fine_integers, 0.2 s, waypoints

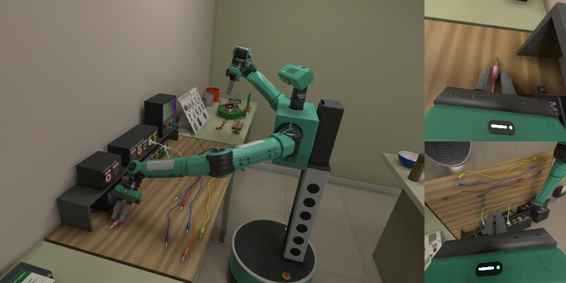R 410 92 452, 15 34 -93, 0 94 35, 5. L 704 698 27, 8 70 -71, 99 -11 1, 28. Base. Camera 173 1435 785, 20 -89 -42, -96 -25 8
41007,9186,45237,446,29475,5254,530,70351,69837,2735,-18693,-16869,-7778,2798,0,0,0

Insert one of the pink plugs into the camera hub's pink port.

40994,9193,45243,444,29475,5254,765,70486,70385,1718,-18648,-16893,-7744,2798,14,-2,-1
